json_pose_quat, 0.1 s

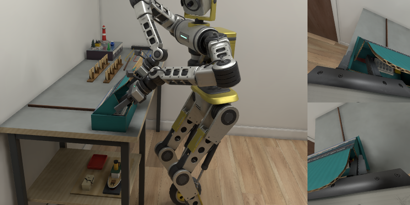R 366 -26 897, 62 -26 -74, -47 -88 -9, 2. L 469 215 894, 71 -29 -64, -31 -95 8, 44. Base. Camera 711 1482 1405, -28 -89 -36, -96 29 3
{"right": {"position": [0.366, -0.026, 0.897], "rotation": [0.048, 0.901, -0.243, 0.357], "gripper": 0.002}, "left": {"position": [0.469, 0.215, 0.894], "rotation": [0.105, 0.898, -0.126, 0.408], "gripper": 0.044}, "base": [0.000, 0.000, 0.000]}

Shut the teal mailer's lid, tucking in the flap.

{"right": {"position": [0.366, -0.027, 0.897], "rotation": [0.046, 0.902, -0.244, 0.353], "gripper": 0.000}, "left": {"position": [0.458, 0.220, 0.904], "rotation": [0.105, 0.898, -0.126, 0.407]}}
